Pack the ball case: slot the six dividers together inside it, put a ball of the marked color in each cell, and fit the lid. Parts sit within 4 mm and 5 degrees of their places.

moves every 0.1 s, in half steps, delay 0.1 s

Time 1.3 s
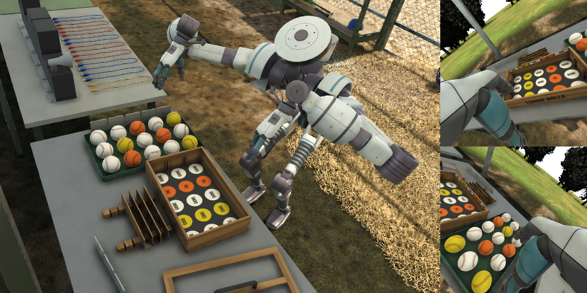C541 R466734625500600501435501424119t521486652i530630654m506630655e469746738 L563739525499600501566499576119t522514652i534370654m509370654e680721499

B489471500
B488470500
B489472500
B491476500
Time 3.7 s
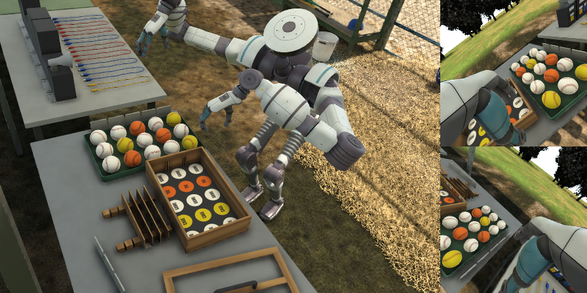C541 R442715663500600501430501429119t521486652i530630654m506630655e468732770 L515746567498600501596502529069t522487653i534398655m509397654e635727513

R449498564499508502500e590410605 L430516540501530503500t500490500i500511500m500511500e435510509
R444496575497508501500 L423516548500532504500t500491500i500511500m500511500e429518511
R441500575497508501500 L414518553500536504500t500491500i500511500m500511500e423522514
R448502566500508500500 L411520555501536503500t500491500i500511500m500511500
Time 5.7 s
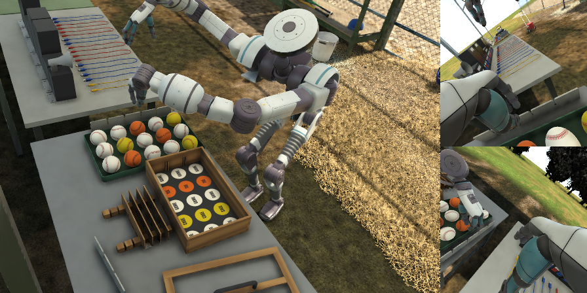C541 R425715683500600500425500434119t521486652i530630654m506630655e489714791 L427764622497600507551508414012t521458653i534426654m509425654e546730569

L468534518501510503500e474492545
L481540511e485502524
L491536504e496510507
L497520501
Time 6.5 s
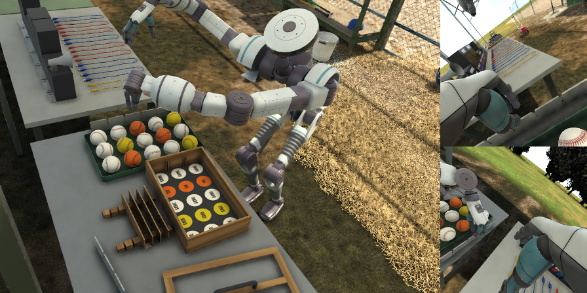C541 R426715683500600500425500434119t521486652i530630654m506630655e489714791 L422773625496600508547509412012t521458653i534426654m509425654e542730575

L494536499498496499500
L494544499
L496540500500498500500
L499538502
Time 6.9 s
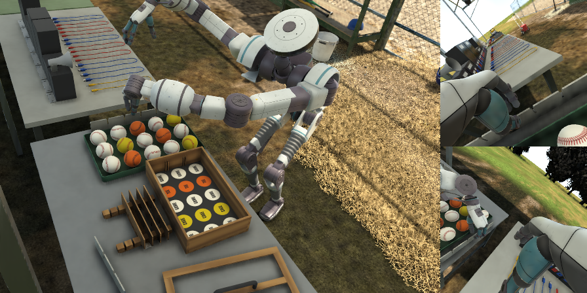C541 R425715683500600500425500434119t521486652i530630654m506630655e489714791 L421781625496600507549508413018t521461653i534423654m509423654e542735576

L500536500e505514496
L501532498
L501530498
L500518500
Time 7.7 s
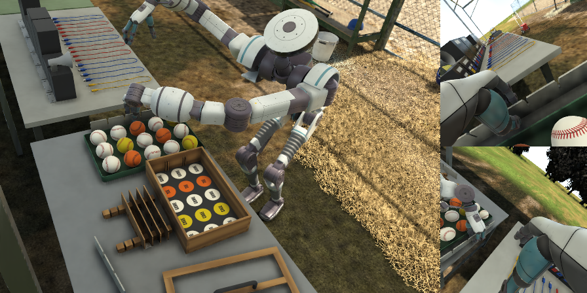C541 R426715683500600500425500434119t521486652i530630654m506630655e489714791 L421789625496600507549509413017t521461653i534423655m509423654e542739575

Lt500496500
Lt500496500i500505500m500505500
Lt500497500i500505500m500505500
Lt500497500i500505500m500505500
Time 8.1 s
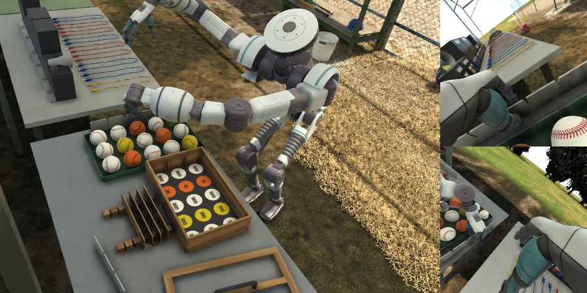C541 R426715683500600500425500434119t521486652i530630654m506630655e489714791 L421789625496600508549509413006t521456653i534429655m509429655e542739575

Lt500497500i500505500m500505500
Lt500497500i500505500m500505500
Lt500498499i500501499m500501499
Lt501492497i499503498m500503497
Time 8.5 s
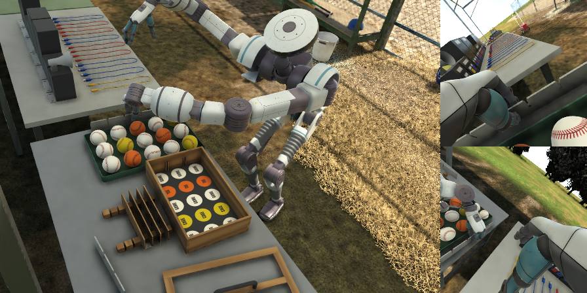C541 R426715683500600500425500434119t521486652i530630654m506630655e489714791 L421789625496600508549509413001t521455653i534434655m509433655e542739575

Lt502485495i498505497m499505496
Lt502485495i498507498m499507497
hold
Li499507497
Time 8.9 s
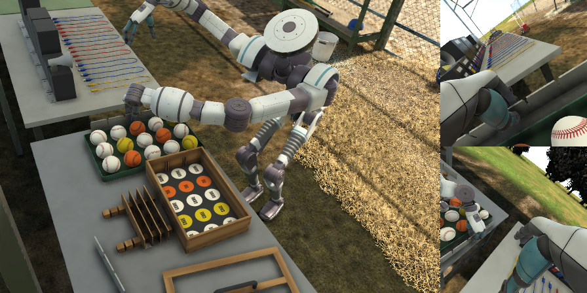C541 R426715683500600500425500434119t521486652i530630654m506630655e489714791 L421789624496600508549509413000t521453652i533433655m509433654e542739575

Li499507497
hold
hold
L500470500
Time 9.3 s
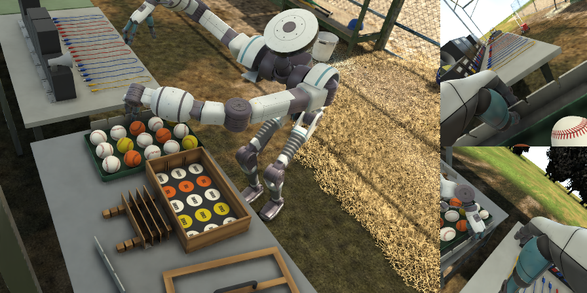C541 R426715683500600500425500434119t521486652i530630654m506630655e489714791 L421789625496600508549509413000t521453652i534434654m509433654e542739575

L500436500
L500408500e498446504
L503398499e497438505
L509402487e505446494
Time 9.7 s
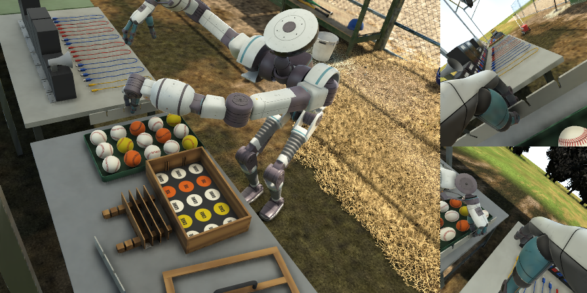C541 R426715683500600500425500434119t521486652i530630654m506630655e489714791 L421771624496600507549509413000t521453652i534434654m509433654e542729576

L517422471500496500500e515460474
L526454450499484497500e531470448
L536480435498474495500e549476426
L546496420499468493500e563482413
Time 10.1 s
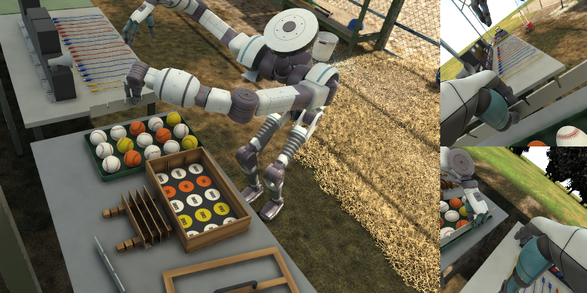C541 R425715683500600500425500434119t521486652i530630654m506630655e490714791 L426760615497600506558507419000t521453652i534434654m509433654e549721566

L552500408497466492500e570480412
L554498404497466492500e573476419
Re504494502 L554500404499468493500e573474427
L554498404499468493500e574474435
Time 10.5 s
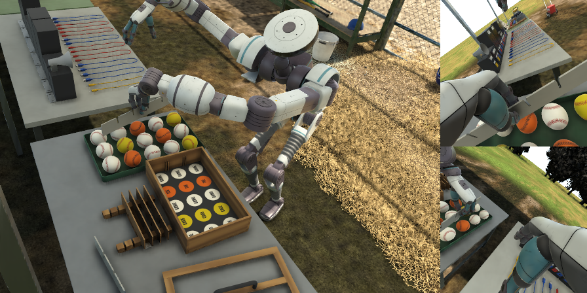C541 R425715683500600500425500434119t521486652i530630654m506630655e490714791 L438760594501600504577502436000t521453652i534434654m509433654e564716548

L557498403497468492500e572470443
L555500402497468492500e574472448
L552500403496466494500e568472454
L554500404497466492500e566474460
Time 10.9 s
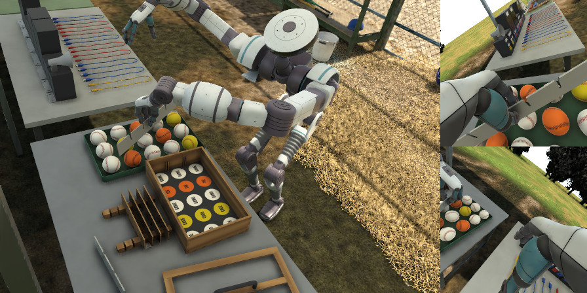C541 R426715683500600500425500434119t521486652i530630654m506630655e490713791 L450760573505600503591497458000t521453652i534434654m509433654e580710536

L556498405497468492500e563472465
L554498404497468492500e563476469
L554496404496468494500e561474473
L557502403497466492500e559476477
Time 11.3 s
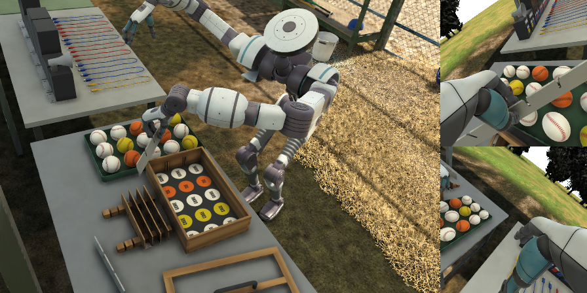C541 R426715683500600500425500434119t521486652i530630654m506630655e490713791 L462760552510599504598491481000t521453652i534434654m509433654e594705529

L554498404497466492500e555476481
L552500403496468491500e551482484
L552498403495468493500e548480486
L554498404496466494500e547480488
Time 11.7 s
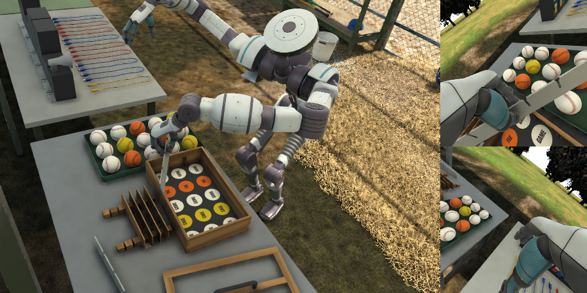C541 R425715683500600500425500434119t521486652i530630654m506630655e490713791 L474760531514599505599485506000t521453652i534434654m509433654e606701525

L557500403497466492500e544486489
L555498402497468492500e538482492
L553502406497468492500
L547500416496470494500
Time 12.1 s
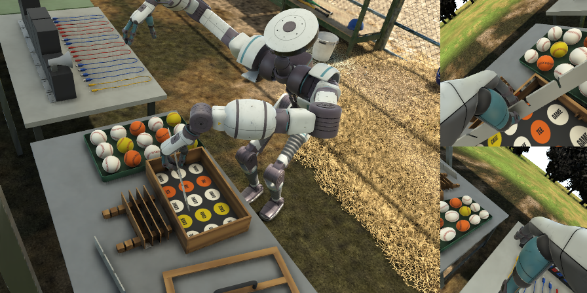C541 R426715683500600500425500434119t521486652i530630654m506630655e490713792 L487760510518598508593480531000t521453652i534434654m509433654e615698523

L538502430496472494500
L526512450496482495500e512494499
L515522472497494496500
L508518488
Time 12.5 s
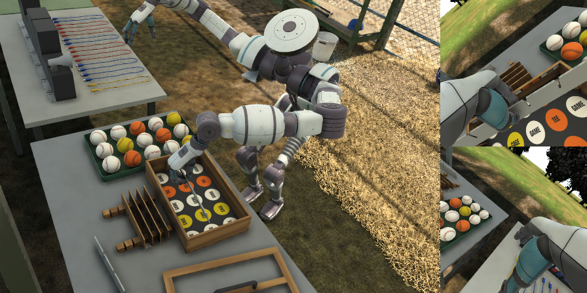C541 R426715683500600500425500434119t521486652i530630654m506630655e490713791 L493763499520598509587478544000t521453652i534434654m509433654e618698522

hold
hold
L499498502
hold
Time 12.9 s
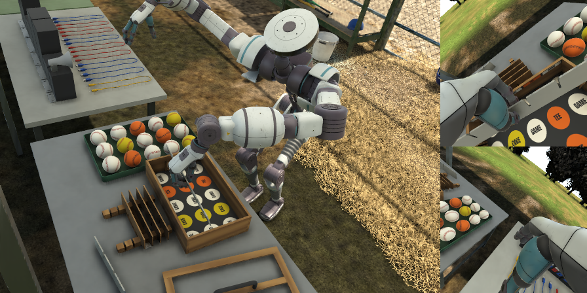C541 R426715683500600500425500434119t521486652i530630654m506630655e490713791 L494763498520598509587478544000t521453652i534434654m509433654e618698522

hold
L495508497498496499500
L491516495496494498500
L493516496
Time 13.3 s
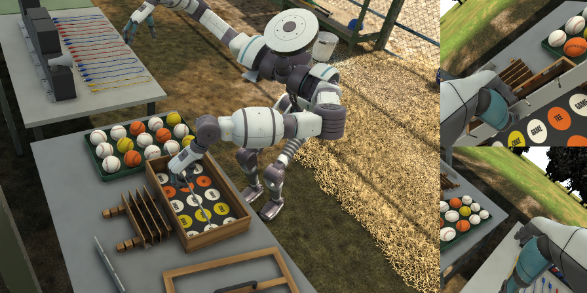C541 R426715683500600500425500434119t521486652i530630654m506630655e490713791 L493765498521597508586478546000t521453652i534434654m509433654e617699522

L499514497
L501510498
L500508500
L498506504
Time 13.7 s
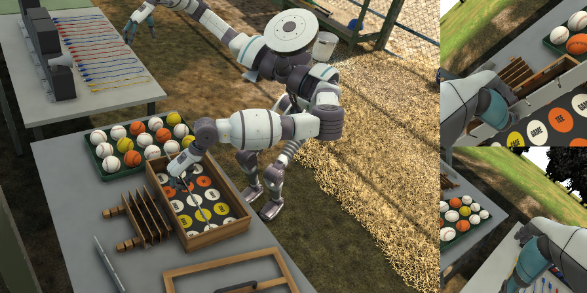C541 R426715683500600500425500434119t521486652i530630654m506630655e490713791 L492768497521597508586478546000t521453652i534434654m509433654e616700522

L497506505
L498506504
L499510502502500501500
L501518498504500502500
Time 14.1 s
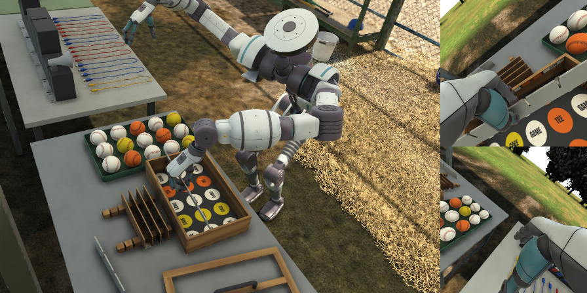C541 R426715683500600500425500434119t521486652i530630654m506630655e490713791 L492769498521597508586478546000t521453652i534434654m509433654e616701521

L501526498e506512496
L501522498502500501500e501506498
L500514500
L500506500
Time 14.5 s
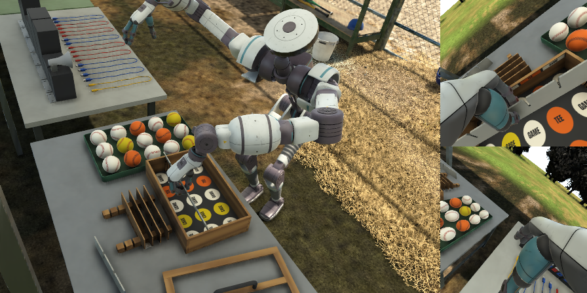C541 R425715683500600500425500434119t521486652i530630654m506630655e490713791 L492774498520597510586478546000t521453652i534434654m509433654e617703521

L500506500
L496502498
L495504497
L493504496
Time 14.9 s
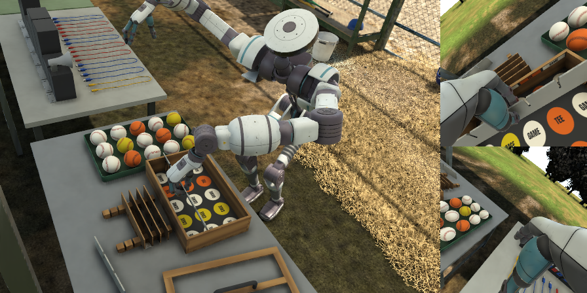C541 R426715683500600500425500434119t521486652i530630654m506630655e490713791 L492775497520597510586478546000t521453652i534434654m509433654e616703521

L495502497498500504500
L502498501493500514500
L513498505488498523500
L519498507486500527500e567490487
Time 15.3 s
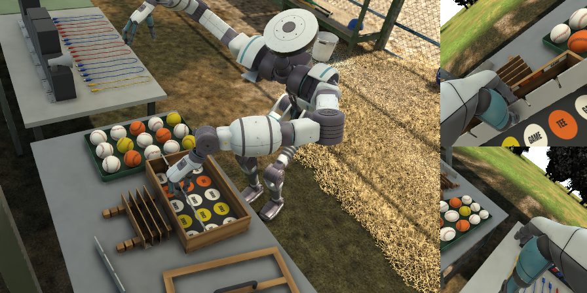C541 R425715683500600500425500434119t521486652i530630654m506630655e490713791 L492775497511599505587488547000t521453652i534434654m509433655e622703519

L518500509486500527500
L514502507488500523500
L511504505490500520500
hold
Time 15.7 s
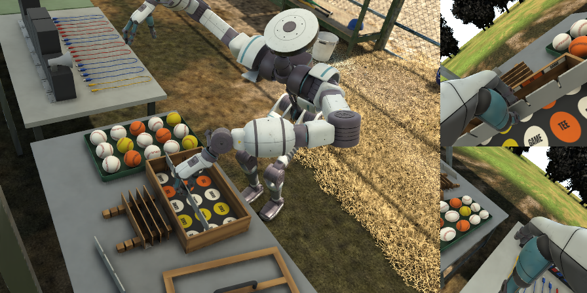C541 R426715683500600500425500434119t521486652i530630654m506630655e490713791 L494775498494600496588508547000t521453652i534434654m509433654e634703517

L502500501498500504500
hold
hold
L504508502497500505500
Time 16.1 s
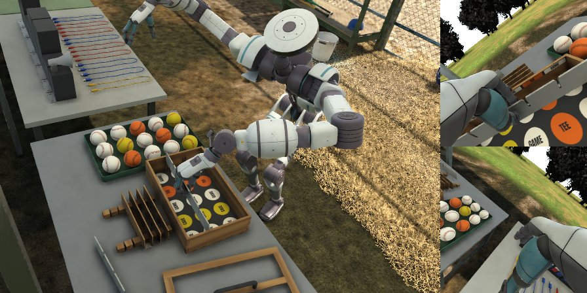C541 R425715683500600500425500434119t521486652i530630654m506630655e490713791 L494775499492600495588510547000t521453652i534434654m509433654e635703517

L506518505495500511500t501486496m500508496
L504530505e513514496
L502538501498500504500e499512497
L497538501
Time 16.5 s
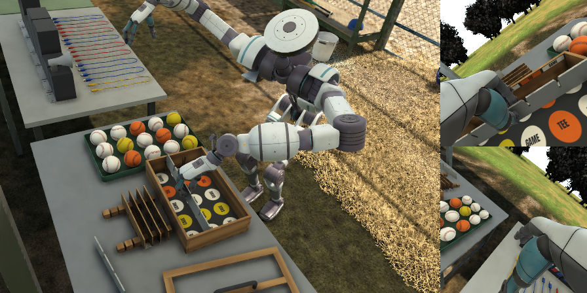C541 R426715683500600500425500434119t521486652i530630654m506630655e490714791 L495781499487599492587515547000t521453653i534434654m510433654e637706516

L498532499
L500524500
L499518502
hold
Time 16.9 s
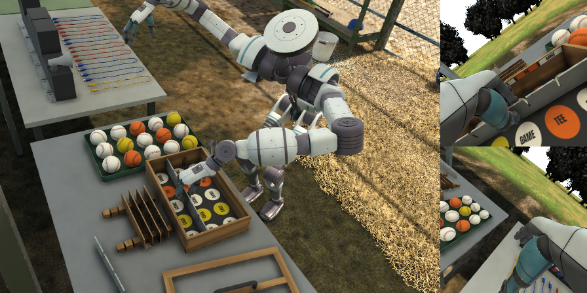C541 R426715683500600500425500434119t521486652i530630654m506630655e490714791 L495787499487599492587515547000t521453653i534434654m510433654e637709516

L500504500
hold
hold
Lt501493498i499503499m499504498
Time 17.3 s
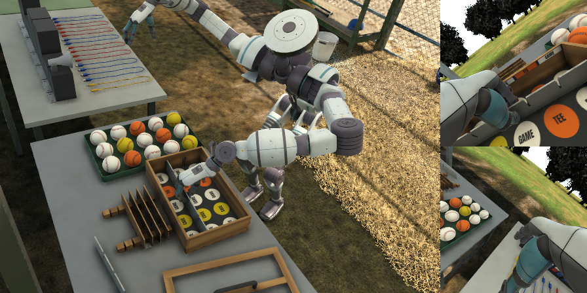C541 R426715683500600500425500434119t521486652i530630654m506630655e490714791 L495787499487599492587515547000t521453653i534433655m509433655e637709516

Lt500501500i500501500m500501500
Li500499500m500499500
hold
Lt500501500i500499500m500499500
Li500499500m500499500
Lt500505500i500494500m500494500
Lt500506500i500493500m500492500
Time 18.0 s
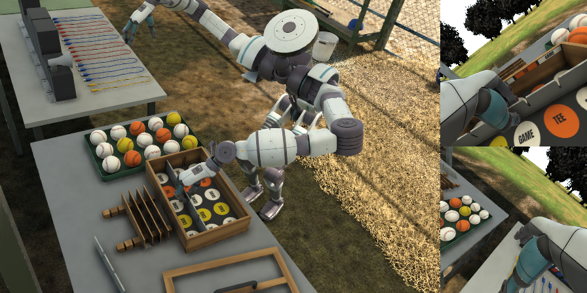C541 R426715683500600500425500434119t521486652i530630654m506630655e490714791 L495787499487599492587515547005t521456653i534431654m510430655e637709516

Lt500504500m500494500
Lt500501500
L500486500m499500500
L500462500
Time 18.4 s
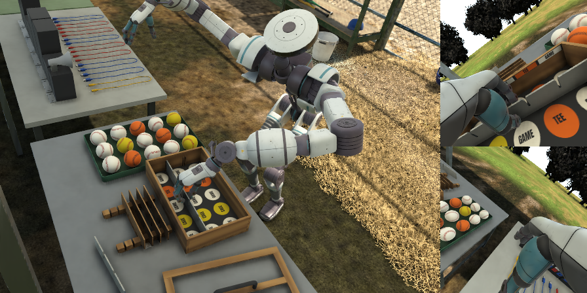C541 R426715683500600500425500434119t521486652i530630654m506630655e490714791 L495786499487599492587515547015t521460653i534425655m510424655e637709516

L500436500e505466507
L500418500e506456510
L499416502e506460510
L499434502e503470508
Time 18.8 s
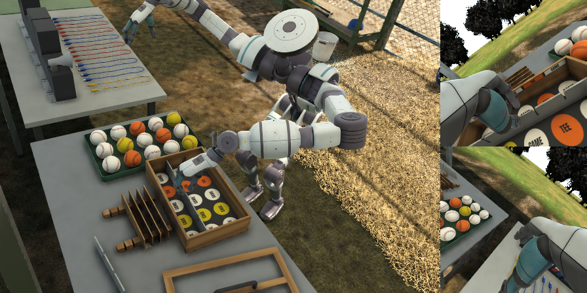C541 R426715683500600500425500434119t521486652i530630654m506630655e490713791 L495770499486599492587516547014t521460653i534425655m509424655e638701517

L500462500
L499482497
hold
hold
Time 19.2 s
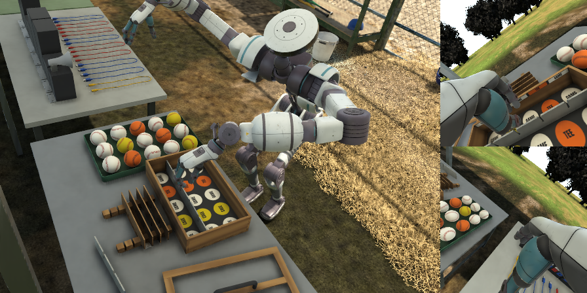C541 R426715683500600500425500434119t521486652i530630654m506630655e490713791 L495765499487599492587516547014t521460653i534425655m509425655e639699518

hold
B502502500
B506506500
L501502498 B513512500
B520518500
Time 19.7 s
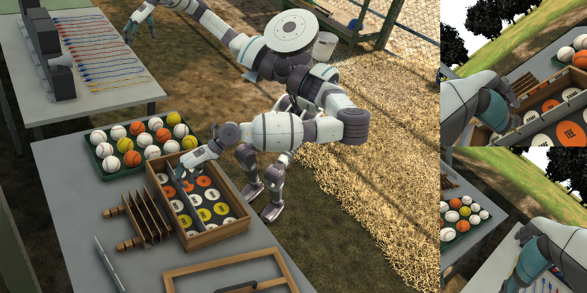C541 R426715681500600500425500434119t521486652i530630654m506630655e490713788 L495764498487599491587516547014t521460653i534425655m509425655e639699514

B526524500
B531528500
B535531500
B538534500
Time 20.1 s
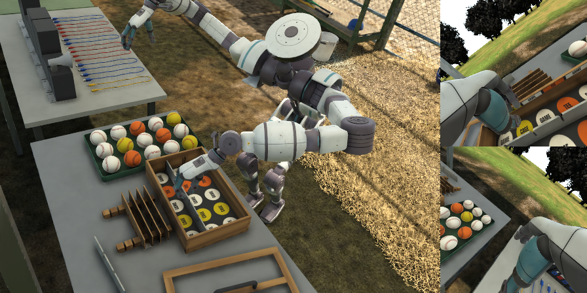C541 R426715664500600500425500434119t521486652i530630654m506630655e490713770 L495765481487599492587516547014t521460653i534425655m509425655e639699497

B539535500
B538535500
B537534500
B534531500
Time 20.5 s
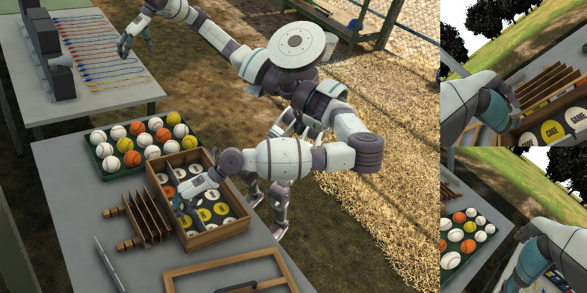C541 R426715641500600500425500434119t521486652i530630654m506630655e491713748 L496765458487599492587515547014t521460653i534425655m509425655e640699474

B530527500
B526523500
B520518500
B513512500
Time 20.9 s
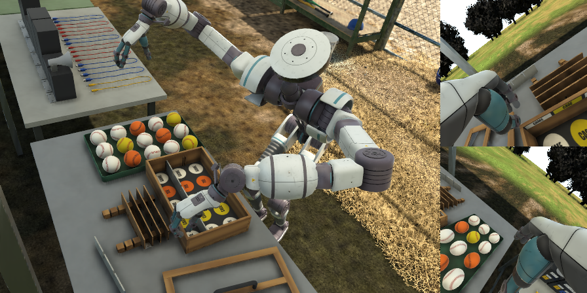C541 R427715624500600501425500434119t521486652i530630654m506630655e491713732 L496765441487599492587515547014t521460653i534425655m509425655e640699459

B506506500
hold
hold
hold
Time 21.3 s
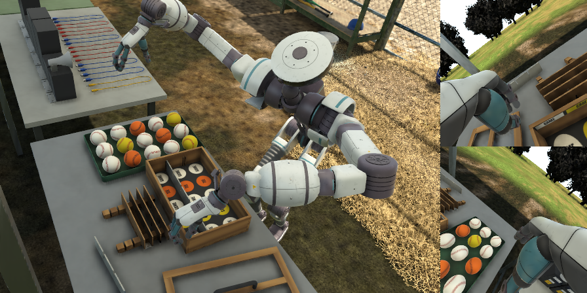C541 R427715621500600500425500434119t521486652i530630654m506630655e491713730 L496765438487599492587516547014t521460653i534425655m509425655e640699457

hold
hold
hold
hold
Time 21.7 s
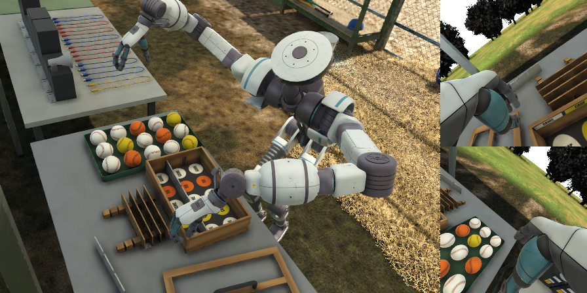C541 R427715621500600500425500434119t521486652i530630654m506630655e491713730 L496765438487599492587516547014t521460653i534425655m509425655e640699457

hold
hold
L475500483501498498500t500501500i500499500m500499500
L449500465501496498500t500504500i500496500m500496500
